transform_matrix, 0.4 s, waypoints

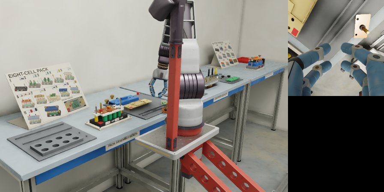R 588 -203 984, 14 11 -98, -74 -64 -18, 16, tips 18 -16 147, 18 16 147, -18 16 147, -18 -16 147. Base. Camera -374 989 1430, 64 -72 -29, -74 -67 1
matrix: 0.653 -0.743 0.144 0.588 -0.757 -0.644 0.108 -0.203 0.012 -0.179 -0.984 0.984; gripper: 0.016; thumb: 0.018 -0.016 0.147; index: 0.018 0.016 0.147; middle: -0.018 0.016 0.147; ring: -0.018 -0.016 0.147
base: 0.000 0.000 0.000

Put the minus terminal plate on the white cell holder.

matrix: 0.251 -0.953 0.168 0.566 -0.961 -0.226 0.158 -0.249 -0.113 -0.201 -0.973 0.970; gripper: 0.017
